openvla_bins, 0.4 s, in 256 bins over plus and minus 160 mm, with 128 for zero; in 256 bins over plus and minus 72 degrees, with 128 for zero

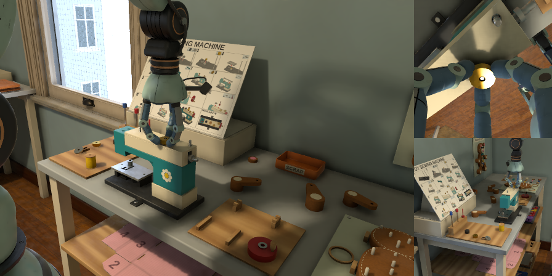R -94 1 722, -4 93 37, -31 34 -89, 19, tips 0 -18 146, 15 9 145, -15 8 146. Base. Camera 435, 5 -93 -37

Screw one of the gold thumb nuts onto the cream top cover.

129 127 128 129 108 119 13 128 111 137 147 140 141 110 142 141 128 128 128
